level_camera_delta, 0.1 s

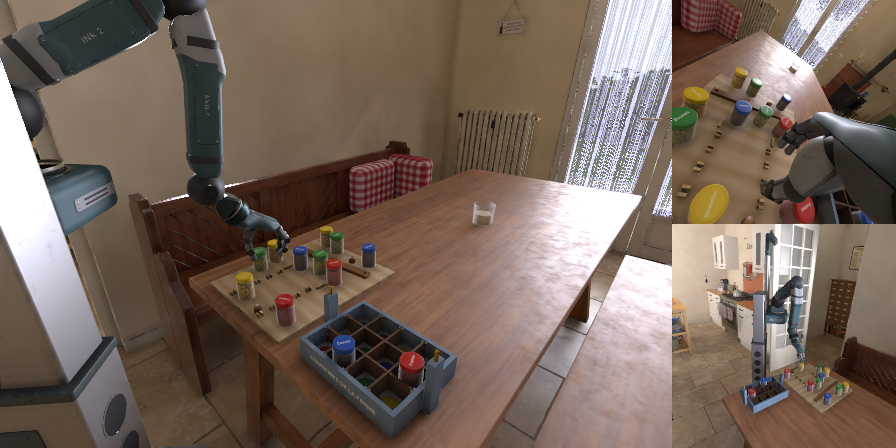R -188 406 783, -2 99 12, 92 -3 40, 51, tips 15 14 124, 24 80 126, 6 80 125. Base. Camera 1303, -1 39 92, 100 2 0

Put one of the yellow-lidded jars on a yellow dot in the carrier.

R451507511505498505499t500499500i500500500m500500500 B500500500
